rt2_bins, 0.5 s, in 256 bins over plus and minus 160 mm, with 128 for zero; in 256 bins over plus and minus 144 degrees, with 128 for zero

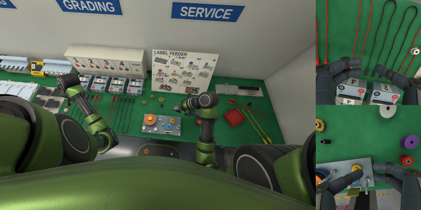R 371 -122 100, 5 2 -100, -6 -100 -2, 19, tips 0 -19 130, 12 17 131, -12 17 130. L 385 543 96, 0 -1 -100, -13 99 -1, 24, tips 0 21 130, 12 -20 131, -12 -20 130. Base. Camera 93 7 785, 42 4 -91, 10 -100 0

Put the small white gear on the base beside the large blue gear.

0 156 88 124 128 130 112 218 128 128 128 128 128 128 128 128 128 114 182 104 128 128 146 207 128 128 128 128 128 128 128 128 128 128 128 128
